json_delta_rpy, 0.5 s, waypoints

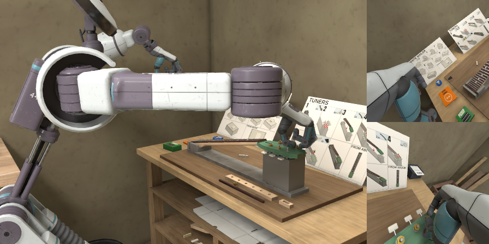R 769 -241 168, 0 1 -100, 67 -74 -1, 0, tips 24 44 133, 27 71 136, 9 55 79. L 562 518 351, 0 0 -100, -100 0 0, 42, tips 22 -16 147, 21 -101 148, 9 -55 93. Base. Camera -19 -1274 566, 33 92 -23, 94 -35 -4

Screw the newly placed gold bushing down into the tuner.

{"right": {"position": {"x": -0.2, "y": 0.3, "z": 0.1}, "rotation": {"roll": -0.9, "pitch": 0.3, "yaw": -4.9}, "grip": 0.03, "thumb": {"thumb_x": -0.1, "thumb_y": -3.6, "thumb_z": 0.1}, "index": {"index_x": -1.0, "index_y": 4.6, "index_z": 0.0}, "middle": {"middle_x": 0.0, "middle_y": -1.0, "middle_z": 5.0}}, "left": {"position": {"x": -0.1, "y": -0.5, "z": 0.6}, "rotation": {"roll": 0.0, "pitch": -0.1, "yaw": 0.0}, "thumb": {"thumb_x": -0.9, "thumb_y": -0.8, "thumb_z": -0.2}, "index": {"index_x": -0.1, "index_y": 0.0, "index_z": 0.0}, "middle": {"middle_x": 0.0, "middle_y": 0.0, "middle_z": -0.5}}, "base": {"forward": 0.1, "left": 0.1, "turn_left": 0.0}}
